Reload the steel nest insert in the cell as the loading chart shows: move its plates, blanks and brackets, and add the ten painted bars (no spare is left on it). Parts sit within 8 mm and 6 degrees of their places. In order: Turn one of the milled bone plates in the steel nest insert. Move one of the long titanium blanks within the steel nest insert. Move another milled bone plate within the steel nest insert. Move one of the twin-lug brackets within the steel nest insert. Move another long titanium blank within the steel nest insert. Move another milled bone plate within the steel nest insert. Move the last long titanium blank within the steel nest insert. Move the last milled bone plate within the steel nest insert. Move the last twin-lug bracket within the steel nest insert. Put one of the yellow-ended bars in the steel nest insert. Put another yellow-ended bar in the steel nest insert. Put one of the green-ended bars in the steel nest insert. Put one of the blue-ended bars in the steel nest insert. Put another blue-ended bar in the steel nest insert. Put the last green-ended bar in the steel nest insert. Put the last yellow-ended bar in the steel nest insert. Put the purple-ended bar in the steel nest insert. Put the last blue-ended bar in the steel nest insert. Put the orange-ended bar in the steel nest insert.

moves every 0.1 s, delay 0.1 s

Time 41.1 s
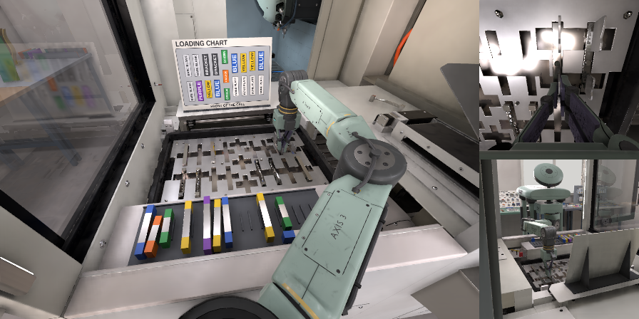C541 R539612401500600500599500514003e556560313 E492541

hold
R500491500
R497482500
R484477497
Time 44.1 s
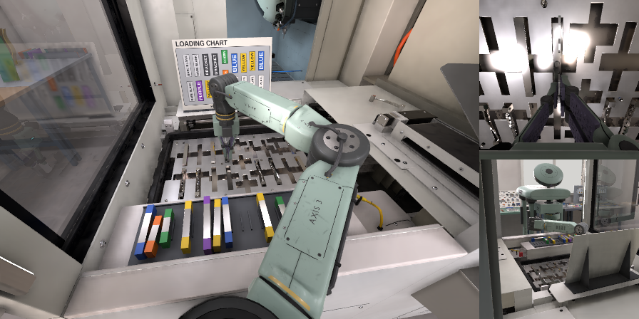C541 R487613391500600500599500514003e544557321 E492541

hold
hold
R500500500
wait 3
R500500500500500500518
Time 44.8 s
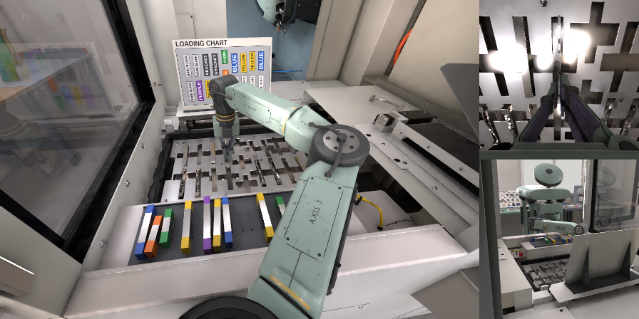C541 R487613391500600500599500514003e544557321 E492541

hold
hold
hold
hold
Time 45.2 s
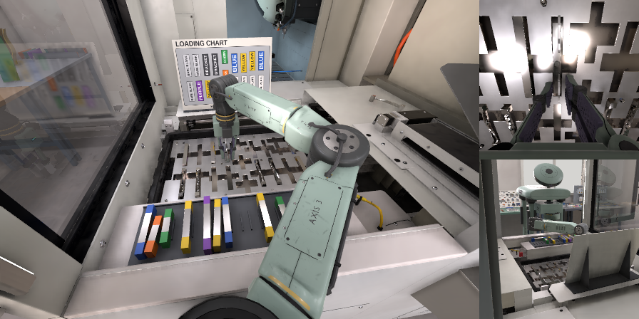C541 R487613391500600500599500514024e544557321 E492541

hold
R500499500
R500493500
R500485500
R499473500
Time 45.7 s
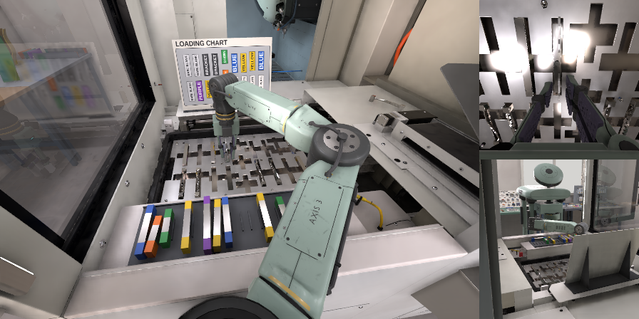C541 R487610391500600500599500514024e544556321 E492541

R496467502
R481474509
R468489517
R464508519
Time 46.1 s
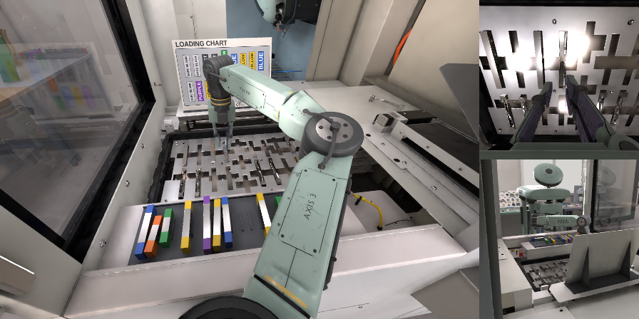C541 R478600396500600500599500514024e535552324 E492541

R471518516
R484521509
R495518503
R499511500
